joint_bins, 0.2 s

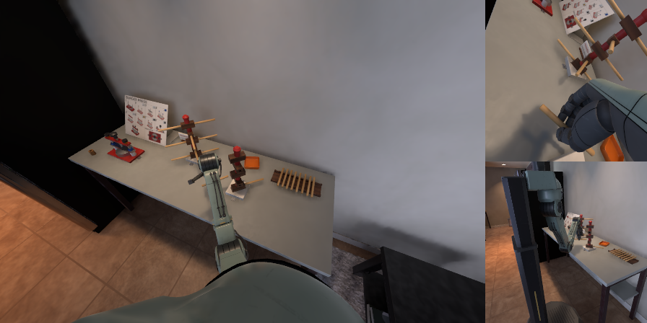R joints -41 23 103 -2 -94 -14, 531 387 101, 6 -18 -98, 63 77 -10, 7, tips 20 43 148, 31 70 149, 8 69 150, -14 51 68. Torso joints 596. Base. Head 23 46. Camera 104 32 798, 64 27 -72, 39 -92 0

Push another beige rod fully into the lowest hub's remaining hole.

122 109 134 121 139 147 0 128 128 128 128 128 128 128 128 128 128 128 128 128 128 128 128 128 128
